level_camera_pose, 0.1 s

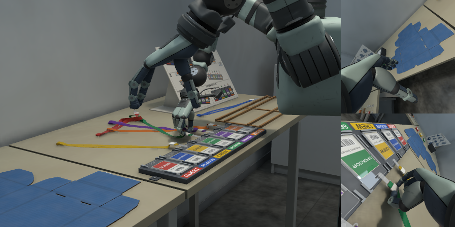R 40 405 1342, 1 100 -1, -56 0 -83, 8, tips 15 24 91, 15 52 92, 6 38 53, -8 36 46. L -10 157 715, 0 100 0, 98 0 -20, 81, tips 13 10 103, 18 -89 104, 3 -90 105, -11 -90 102. Base. Camera 427, 0 24 97, 100 2 0
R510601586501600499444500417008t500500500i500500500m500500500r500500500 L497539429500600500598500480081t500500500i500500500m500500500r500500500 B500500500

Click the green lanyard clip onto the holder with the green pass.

R510601586501600500444500417000t500506498i501493497
